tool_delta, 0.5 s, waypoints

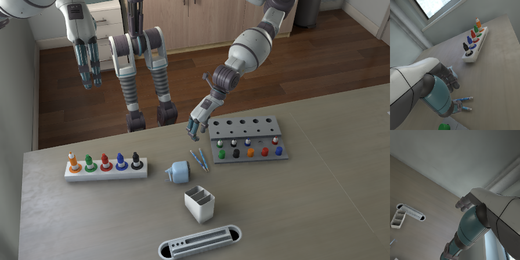R -265 565 811, 0 100 0, 25 0 -97, 119, tips 21 -14 152, 30 130 154, 6 130 155. L 28 1071 1067, -5 100 -6, 64 8 77, 31, tips 22 -32 153, 33 -84 154, 9 -84 154. Camera 1932, 1 70 71, 100 -1 0

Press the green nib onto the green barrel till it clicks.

R500500500 L445579525498501500501t500500500i500500500m500500500
